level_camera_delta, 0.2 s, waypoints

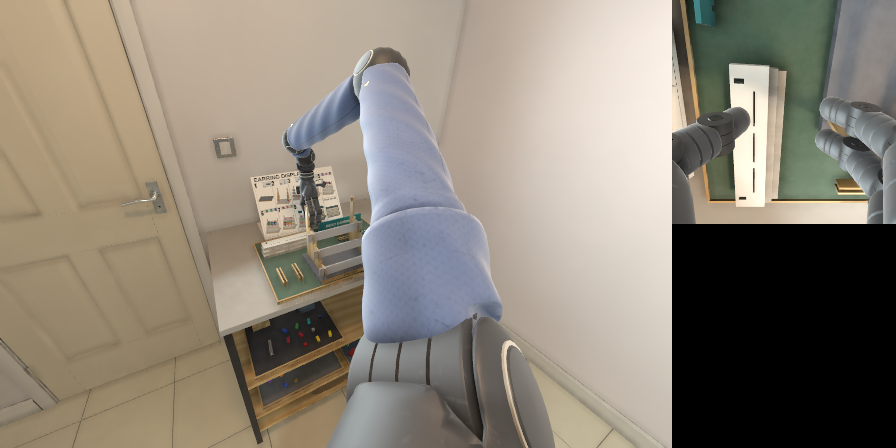R -112 510 974, 3 100 -5, 46 -6 -89, 57, tips 0 -40 177, 15 39 178, -15 40 178. Base. Head -62 28. Camera 654, 0 48 88, 100 0 0

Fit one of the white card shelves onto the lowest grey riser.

R453525506501500501501t500499499i500499500m500500500 B500500500 E500500
